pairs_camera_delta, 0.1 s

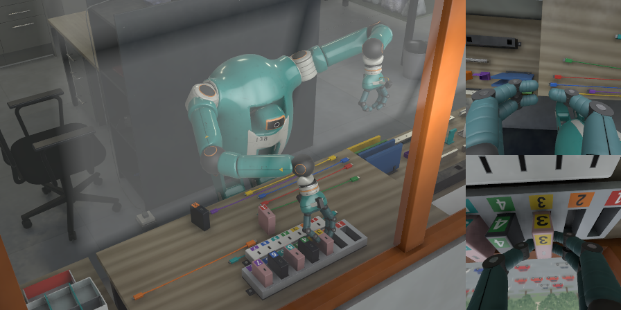R 279 252 1682, 29 94 20, 84 -35 42, 21, tips 0 -20 145, 12 19 146, -12 19 146. L 518 -166 1994, 12 89 44, -84 33 -43, 14, tips 0 16 130, 12 -15 131, -12 -15 131. Base. Camera 1233, -4 -83 -55

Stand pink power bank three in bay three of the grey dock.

R: position x=+0 y=+0 z=+1 rotation rx=+0.4 ry=-0.1 rz=+0.2 grip=-15 thumb thumb_x=+0 thumb_y=+15 thumb_z=-5 index index_x=+0 index_y=-13 index_z=-5 middle middle_x=+0 middle_y=-13 middle_z=-5 | L: position x=+0 y=+0 z=+0 thumb thumb_x=+0 thumb_y=+0 thumb_z=+0 index index_x=+0 index_y=+1 index_z=+0 middle middle_x=+0 middle_y=+1 middle_z=+0
